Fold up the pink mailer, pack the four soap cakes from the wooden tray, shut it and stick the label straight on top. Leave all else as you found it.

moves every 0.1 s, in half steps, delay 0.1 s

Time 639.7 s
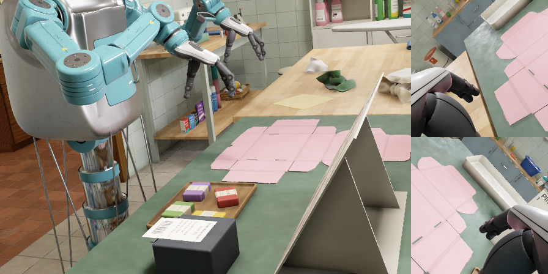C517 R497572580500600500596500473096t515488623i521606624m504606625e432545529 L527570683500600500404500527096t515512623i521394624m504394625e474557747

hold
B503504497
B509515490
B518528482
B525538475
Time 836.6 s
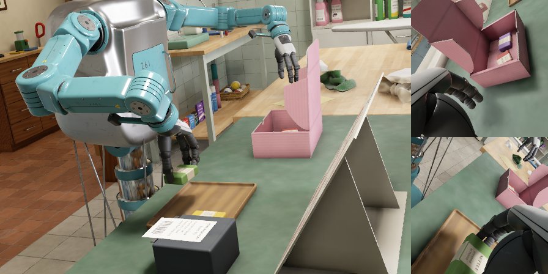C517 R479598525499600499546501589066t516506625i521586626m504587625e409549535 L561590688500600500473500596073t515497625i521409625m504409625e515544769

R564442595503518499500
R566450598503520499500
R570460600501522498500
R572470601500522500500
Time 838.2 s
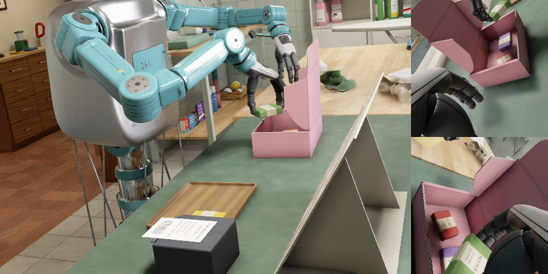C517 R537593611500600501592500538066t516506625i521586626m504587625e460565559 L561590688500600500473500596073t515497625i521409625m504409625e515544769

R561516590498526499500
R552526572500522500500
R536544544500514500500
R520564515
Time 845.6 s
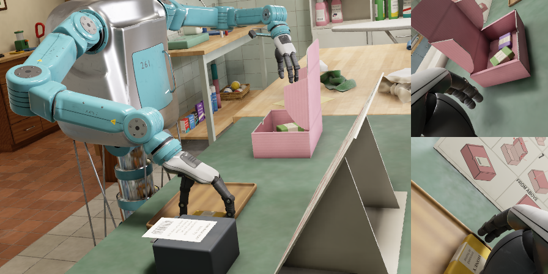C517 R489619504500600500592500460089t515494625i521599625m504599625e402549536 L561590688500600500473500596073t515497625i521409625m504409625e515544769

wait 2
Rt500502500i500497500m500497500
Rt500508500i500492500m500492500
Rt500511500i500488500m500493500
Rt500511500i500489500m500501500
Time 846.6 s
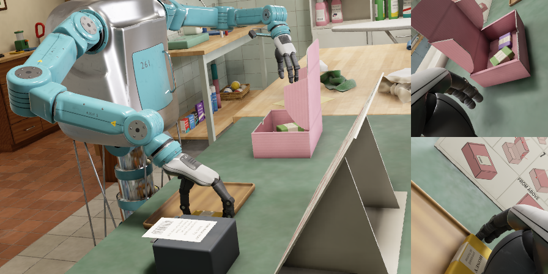C517 R489619504500600500592500460074t515503625i521587625m504597625e402549536 L561590688500600500473500596073t515497625i521409625m504409625e515544769

Rt502526499i499485500m500491500
Rt502526497i499480499m500491499
Ri499479498
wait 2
R500496500
R500488500
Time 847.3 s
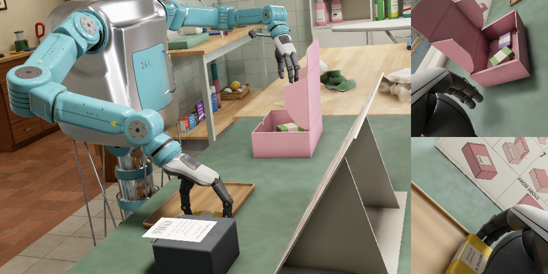C517 R489619504500600500592500460066t515507625i521588625m504589625e402549536 L561590688500600500473500596073t515497625i521409625m504409625e515544769

R500464500
R501440503
R506424516
R515420535
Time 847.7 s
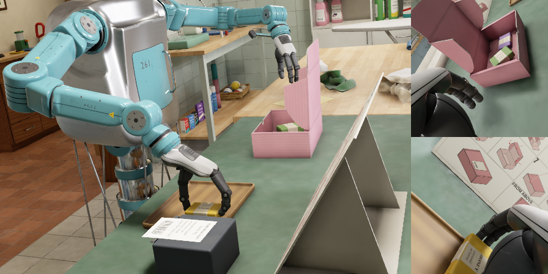C517 R489612504500600500592500460066t515507625i521587625m504589625e401546535 L561590688500600500473500596073t515497625i521409625m504409625e515544769

R526420561
R533422584500498500500
R538430599
R539438606502496501500
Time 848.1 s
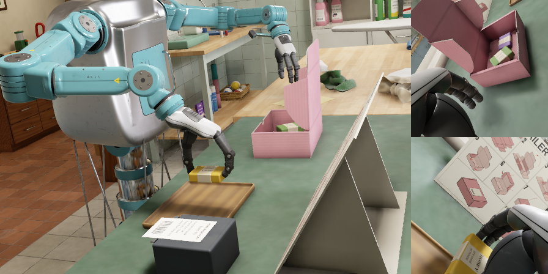C517 R494596516500600500592500460066t515507625i521587625m504588625e400541534 L561590688500600500473500596073t515497625i521409625m504409625e515544769

R539448613
R537456616t503527497
R537468621500498500500
R539478621e583542510
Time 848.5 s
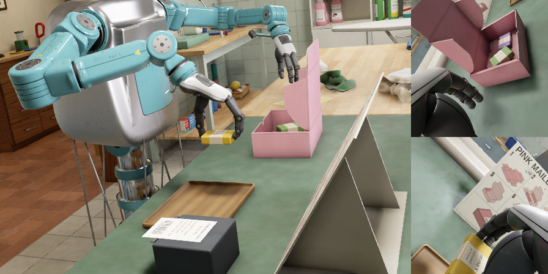C517 R502584539500600500592500462066t515507625i521587625m504588625e408546534 L561590688500600500473500596073t515497625i521409625m504409625e515544769

R538488623500498500500e593540516
R538494623500496500500
R538504623
R540512624502498501500
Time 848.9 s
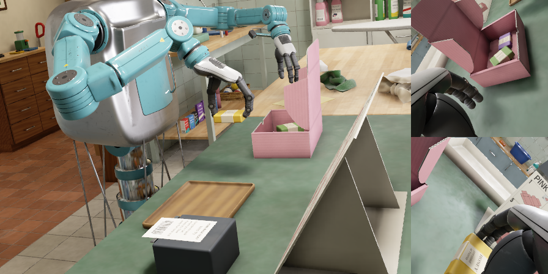C517 R510581565500600500593500463066t516507625i521587625m504588625e427555538 L561590688500600500473500596073t515497625i521409625m504409625e515544769

R543520621502498501500
R547526618
R552534612500496500500e590528569
R559538606e582520572
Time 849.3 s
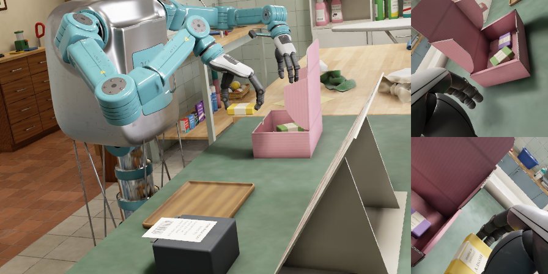C517 R519585591500600500593500464066t516507625i521587625m504588625e449564550 L561590688500600500473500596073t515497625i521409625m504409625e515544769

R575540589
R591540568500498500500
R587542531
R572544500501498498500
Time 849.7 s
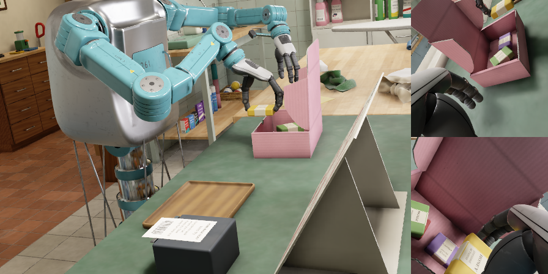C517 R534593610499600500594501466066t516507625i521587625m504588625e465567566 L561590688500600500473500596073t515497625i521409625m504409625e515544769

R544556489
R520568489
R507566494
R502552494
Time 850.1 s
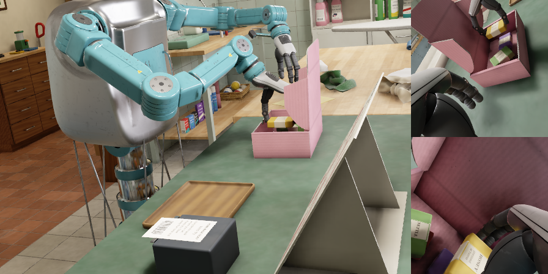C517 R544605610499600500594501467066t516507625i521587625m504588625e467570571 L561590688500600500473500596073t515497625i521409625m504409625e515544769

R501538498e491510500
R499528497e494504499
R499516497
hold
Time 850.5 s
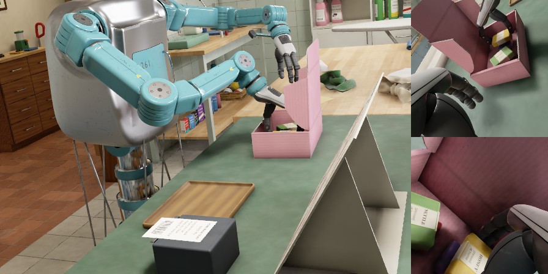C517 R545614610500600500594500467066t516507625i521587625m504588625e465572571 L561590688500600500473500596073t515497625i521409625m504409625e515544769

R500500500
hold
hold
Rt501527497
hold
R502498501
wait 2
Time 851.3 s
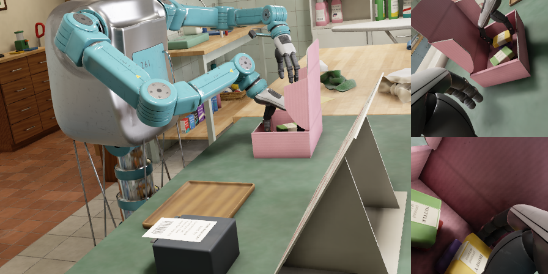C517 R545614610500600500594500467066t516507625i521587625m504588625e465573571 L561590688500600500473500596073t515497625i521409625m504409625e515544769

hold
Rt500514500i500490500m500497500
Rt501500500i500499500m500499500
Rt500499500i500501500m500501500
Rt500499500i500502500m500502500
Rt500499500i500502500m500503500
Rt500498500i500503500m500503500
Rt500492500i500508500m500508500
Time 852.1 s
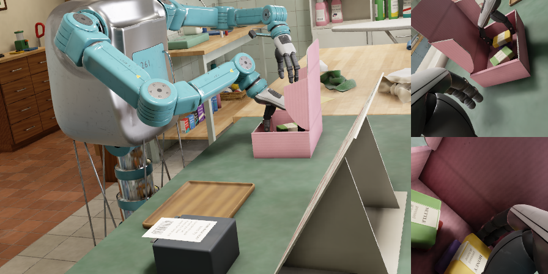C517 R545614610500600500594500467071t516504625i521590625m504590625e465573571 L561590688500600500473500596073t515497625i521409625m504409625e515544769

hold
hold
hold
Rt499500500
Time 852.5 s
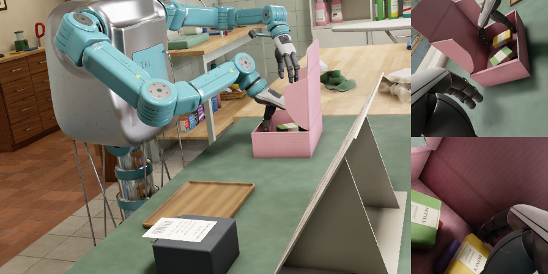C517 R545614610500600500594500467087t515496625i521598625m504598625e465573571 L561590688500600500473500596073t515497625i521409625m504409625e515544769

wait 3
R500464500t500494499i500503500m500506500 L512498488t500496500i500505500m500505500
R500428500t500492498i500508499m500508500 L524494475
R495408502 L529492469m500505500
R488404503 L529494469t500497500i500505500m500505500
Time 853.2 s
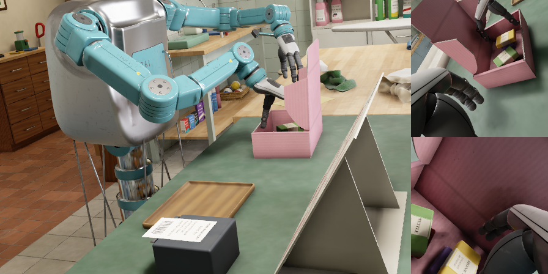C517 R545605609500600500594500467096t515490624i521604625m504604625e466570571 L564590685500600500473500596066t515494625i521413625m504413625e517545767

R475398507e521460487 L528494471t500497500i500505500m500505500
R467392510e523454488 L528494471t500497500i500505500m500505500
R470386509 L528492471t500497500i500505500m500505500
R478382506e530440500 L526492470t500497500i500505500m500505500
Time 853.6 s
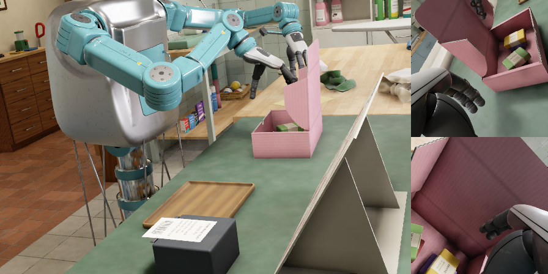C517 R539582611500600500594500467096t515488623i521606624m504606625e470562568 L570588678500600500473500596057t515491625i521419625m504419625e522547759

R491380500e531410489 L528494471t500496500i500505500m500505500
R505380493e527378479 L529494469t500496500i500505500m500505500
R526388485499502502500e519364482 L529492469t500496500i500505500m500505500
R548398479e516386503 L528494471t500496500i500505500m500505500
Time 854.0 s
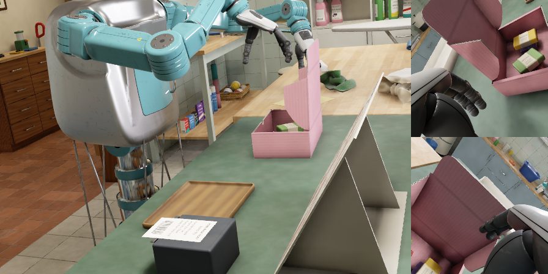C517 R539557610500600500594500467096t515488623i521606624m504606625e476544566 L576587672500600500473500596047t515487625i521425626m504425625e527547751

R574420471e515426520 L528494471t500496500i500505500m500505500
R590454469e519456532 L528494471t500495500i500505500m500505500
R580502471 L531494470t500495500i500505500m500505500
R557544479 L531494470t500494500i500505500m500505500
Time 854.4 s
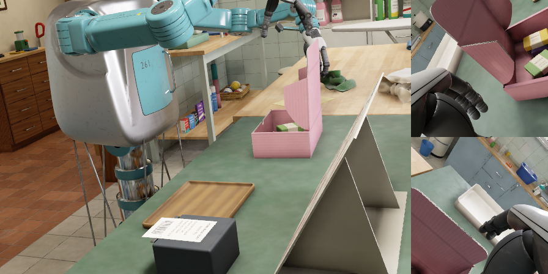C517 R554544605499600500594501466096t515488623i521606624m504606625e480526569 L582585666500600500473500596036t515482625i521431626m504431625e530547743

R529574489 L528494471t500495500i500506500m500505500
R510580498 L525492472t500494500i500506500m500505500
R502554501 L516496483t500494500i500506500m500505500
R500522500 Lt500494500i500506500m500505500
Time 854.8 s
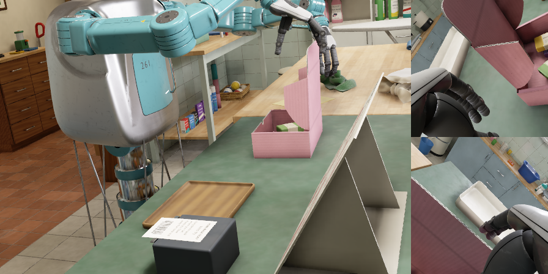C517 R560557603499600500594501466096t515488623i521606624m504606625e481532571 L588584660500600500473500596023t516476625i521438626m504437625e533546733

Lt500494500i500506500m500505500
Lt500494500i500506500m500505500
Lt499494500i500506500m500505500
Lt499494500i500506500m500505500
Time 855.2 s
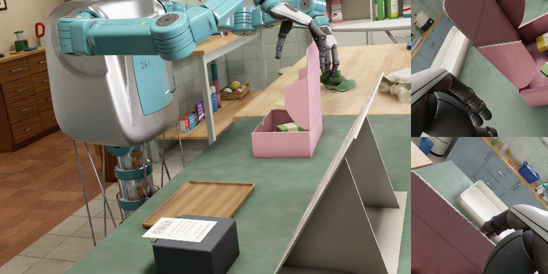C517 R560558603500600500594500466096t515488623i521606624m504606625e480534570 L588584660500600500473500596010t516469625i521445626m504443626e534545732

Lt500494500m500505500
Lt500494499m500504499
Lt500494500m500503500
Lt500494500
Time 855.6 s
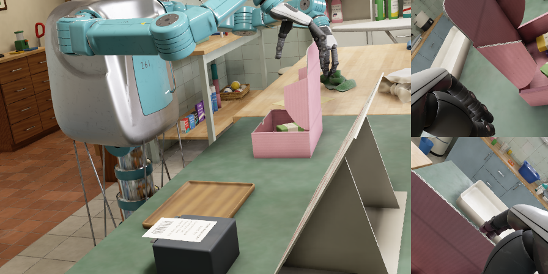C517 R560558603500600500594500466096t515488623i521606624m504606625e480534570 L588584660500600500473500596000t515462625i521449626m504449625e533545732

Lt500497499i500503499m500501500
Lt500497499i500502499
hold
Lt501496499i499502499
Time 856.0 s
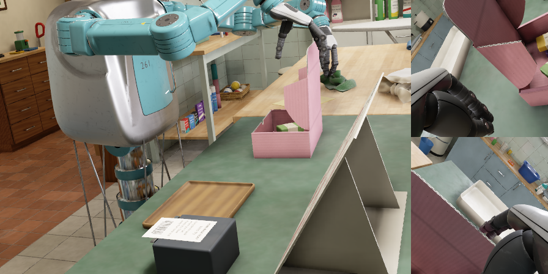C517 R560558603500600500594500466096t515488623i521606624m504606625e480534570 L588584660500600500473500596000t515460625i522449626m505450625e533545732

Lm500501500
hold
Li500503499m500501499
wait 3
R461492514501498503500
R425484527503498508500 L498500490
R416486529506500516500e487496479 L489508450500502500500
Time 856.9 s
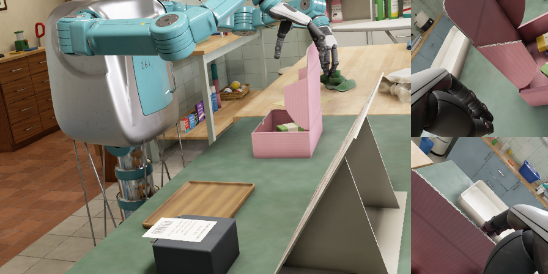C517 R557558604499600500594501467096t515488623i521606624m504606625e480534569 L588584660500600500473500596000t515459625i521449626m504450625e533545732

R423494526509500524500e494490489 L481518407
R423508526511500531500e494480489 L476522383500504500500
R420522529510500533500e488474482 L475522380
R425538527511500531500e488478482 L474520380500502500500
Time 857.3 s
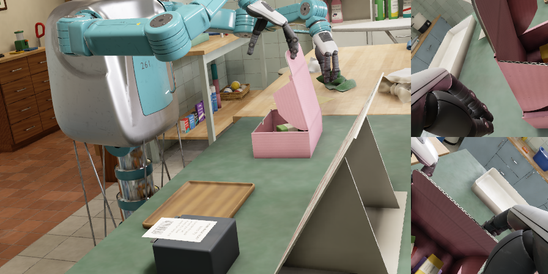C517 R539557610484599506593517467096t515488623i521606624m504607625e477532565 L585587643500600500475500597000t515459625i521449626m504450625e535546720

R438548521511500529500e486486481 L473522381500504500500
R459554515509500524500e490496487 L476526383
R476554509505500518500m501499500e494510493 L477532392499502497500
R487552505504500511500 L475550426499502497500
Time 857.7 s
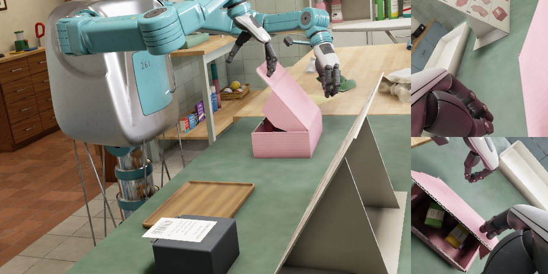C517 R526566615466593512588536469096t515488623i521606624m504607625e475529562 L580592618499600500477499597000t515459625i521449626m504450625e532545697

R495550502 L477570462
R499548502501500498500 L481580489
R503548499498500495500m500500501 L482576501
R508552497497500492500m500502501 L489548504
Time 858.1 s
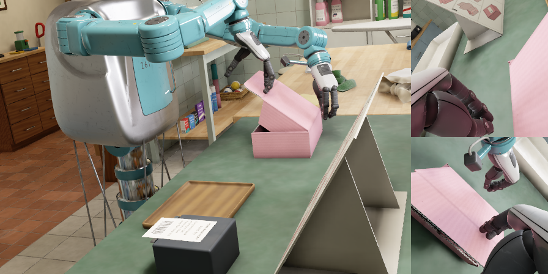C517 R524576616462592514586540470096t515488623i521606624m505605625e474534561 L575605608500600500478500598000t515459625i521449626m504450625e526550685

R516560494497500488500m500506500
R523568492493500480500m500507499 L502502501
R524572491490500474500
R521568492489500469500
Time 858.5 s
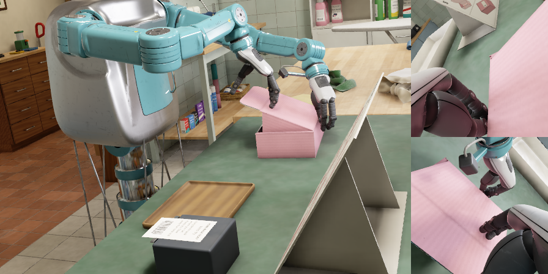C517 R527588614471595510590531468096t515488623i521606624m504606626e472540560 L574611608500600500478500598000t515459625i521449626m504450625e525553686

R516558494489500469500m499501500
R511548496489500469500 L500500500
R505540498490500472500
R498534499489500469500
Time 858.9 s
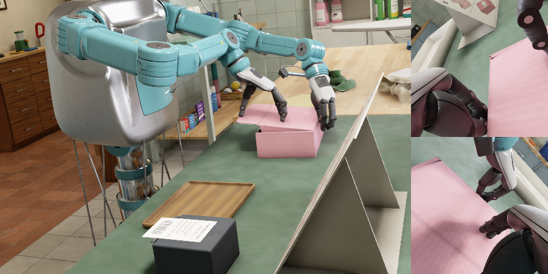C517 R531601613493600502594507467096t515488623i521606624m504608625e470548559 L573611608500600500478500598000t515459625i521449626m504450625e525553686

R496528500487500464500m500499500
R496522500486500461500
R497522501486500461500
R497522501488500467500t501503501
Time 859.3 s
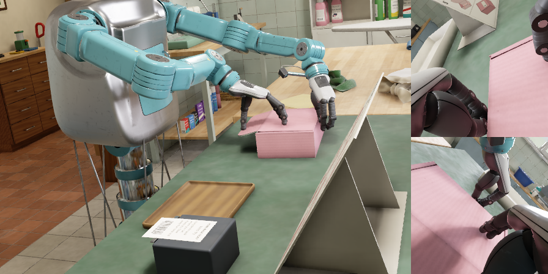C517 R532606613518598494593481468096t515486622i521606624m504607625e466555559 L573611608500600500478500598000t515459625i521449626m504450625e525553686

R500518500491500474500
R501512498t501503501
R498506499499502497500
R479494504505502519500m501499500e504484495
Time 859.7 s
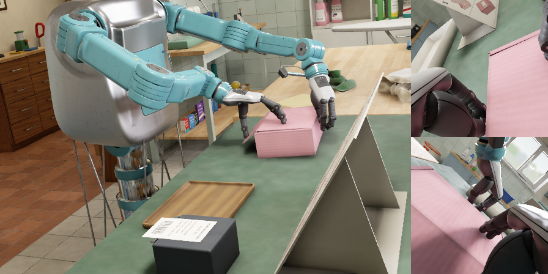C517 R532608613534593489588464469096t514487623i521606624m504607625e464559560 L573611608500600500478500598000t515459625i521449626m504450625e525553686

R462476507512500538500t502502500e507468488
R469442506513500536500e511454485
R488414503509500524500e516442489
R505396498504500515500t499498500e520428493
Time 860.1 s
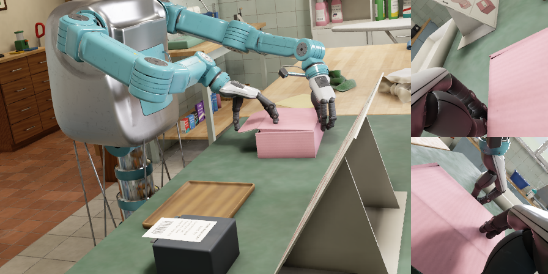C517 R526603614515599495593484467096t516490623i521606624m504607625e466554557 L573611608500600500478500598000t515459625i521449626m504450625e525553686

R513398495m499499500e518432495
R510432498501500503500t499498500
R505472498
R503494499
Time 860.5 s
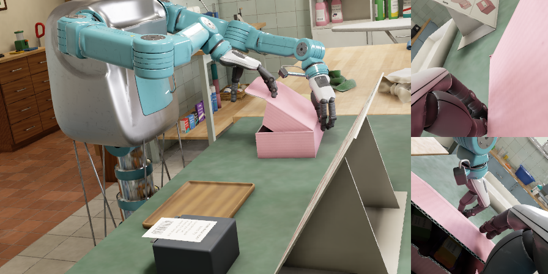C517 R527584614509600497594491467096t515488623i521606624m504606625e469542556 L573611608500600500478500598000t515459625i521449626m504450625e525553686

hold
hold
hold
R500500500
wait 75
R526476491502498505500 L506500502500498500500
R548456484503496508500 L511500505500496500500
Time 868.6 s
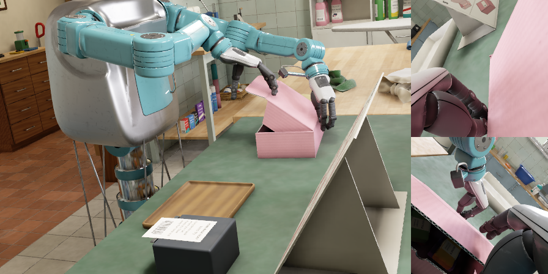C517 R527584614509600497594491467096t515488623i521606624m504606625e469541556 L573611608500600500478500598000t515459625i521449626m504450625e525553686

R546464485502496505500 L505500504500496500500
R526486491 L494500504
R516498494 L489500504
R518504495499500497500
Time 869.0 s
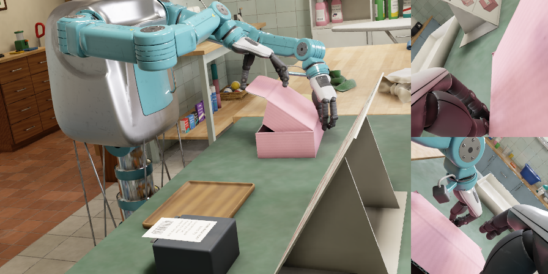C517 R535577611504600499595495469096t515488623i521606624m504606625e470537557 L574611609500600500476500597000t515459625i521449626m504450625e526554688

R516522494498500490500
R514538493495500482500 Lt501497499
R516548494492502479500t500507502e493526497
R518552493492502477500t501511504
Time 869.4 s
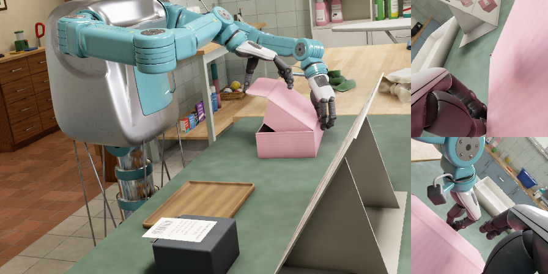C517 R538581610510599497595489470096t514480620i521606624m504606625e470540557 L574611610500600500476500597000t513458624i521449626m504450625e526554689

R522552494493500475500t502512505 Lm500501500
R520552493493500475500t503512504
R518552493491500476500t503512504
R515548496492500477500t503511503
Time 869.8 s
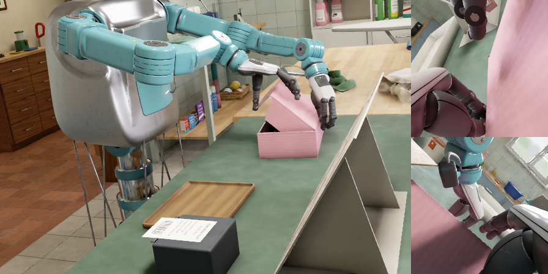C517 R542591609526596492592473470096t514485622i521606624m504606625e468547557 L574611610500600500476500597000t513458624i521449626m504449625e526554689

R510530498496500485500t503508503
R503512499
hold
Rt502503501
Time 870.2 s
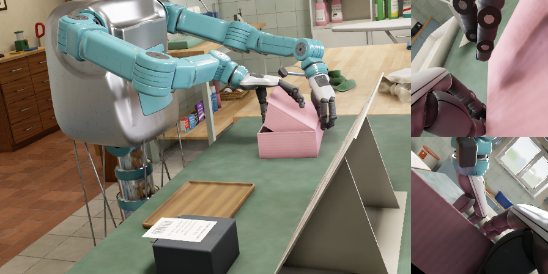C517 R545598608535593488588463472096t515492624i521606624m504606625e467552558 L574611610500600500476500597000t513458624i521449626m504449625e526554689

Rt502501500
Rt500501500i500495501m501494500
R497502501t499500500i500489501m501488500
R495502502i500493500m500488500
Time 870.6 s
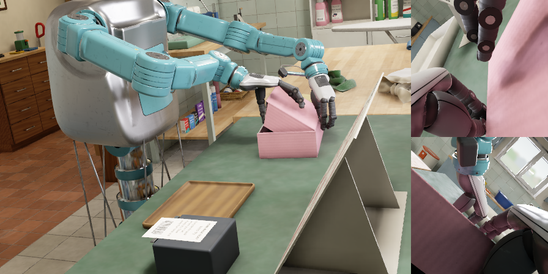C517 R545598608535593488588463472096t515491624i521604625m504605625e467552558 L574611610500600500476500597000t513458624i521449626m504450625e526554689

R492502503t500501500i500495500m500494500
R495504502501500503500t501505501i500499500m500500501e502494501
R497504501503500508500t501514503i500494501m500499500
R497504501504500511500t501523504i500488502m500495500
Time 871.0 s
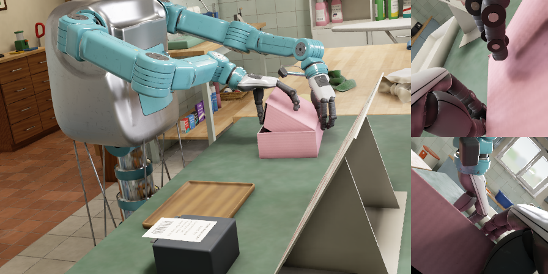C517 R543598608535593489589464471090t514490623i521596625m504595625e467552558 L574611610500600500476500597000t513458624i521449626m504450625e526554689

R497506501505502513500t501530503i499484501m500491499
R500506500504502515500i499485501
R497512501505500518500t501519500i499482500m500490500
R498512499505500518500t501510499i500485499m500492500
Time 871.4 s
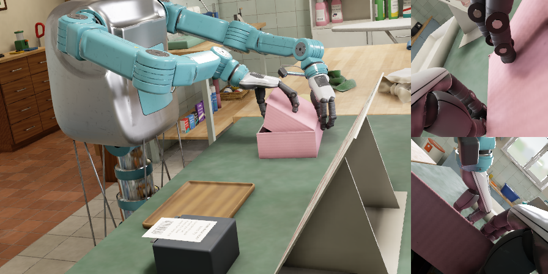C517 R543599609527596491591472470063t515511627i521589626m504590625e468551558 L573611610500600500476500597000t514458624i521449626m504450625e526554689

R498510499505500518500t500501499i500490499m500496500
R493512501507500520500t499496499i500498500m500500501
R488516503508500523500t499492499i500502500m500503501
R481518505508500523500t499494499i501502500
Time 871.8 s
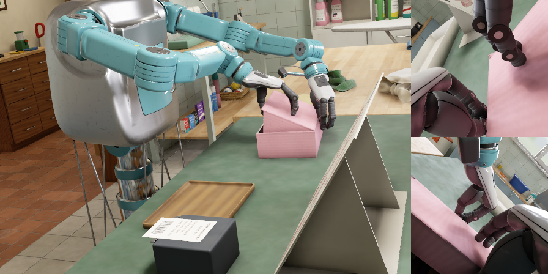C517 R543599609517598494593482469062t515509626i521586626m504588624e469550559 L573611610500600500476500597000t514459624i521449626m504450625e526554689

R477516508508500521500t501499500
R474512509507500518500t501502500i500498500m500497500e503492499
R472510510505500518500t501503500i500499500m500499500
R473512508504500517500t500497499i500505499m500502500
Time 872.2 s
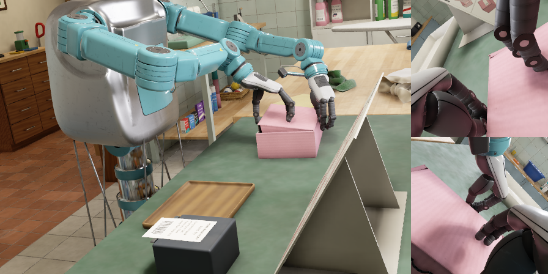C517 R538602610505600499595495469071t515504625i521588626m504592625e469549559 L573611609500600500476500597000t514459624i521449626m504450625e526554689

R480512507506500516500t500496499i500506499
R488510503505500513500i500506499m500502500
R495506502i500502500
hold
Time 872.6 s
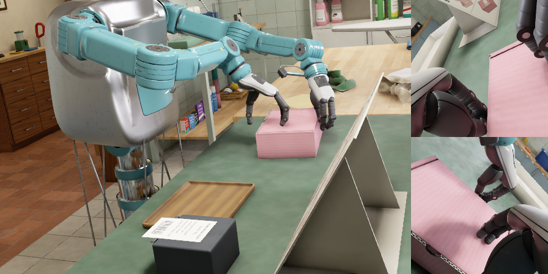C517 R533604612495600502595506469078t515501625i521594625m504595625e469549559 L573611609500600500476500597000t514459624i521449626m504450625e526554689

Rm500498501
Ri500499500
hold
Rm500497500
hold
Rm500497500e489536504
Re481570514
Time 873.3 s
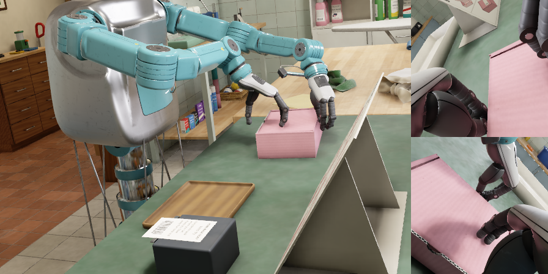C517 R533604612494600502595507469078t515501624i521593625m504594625e469549559 L573611609500600500476500597000t514459624i521449626m504450625e526554689

Re475586522
R500502500e475586533
Re474584541
R500502500500500500500e475578548
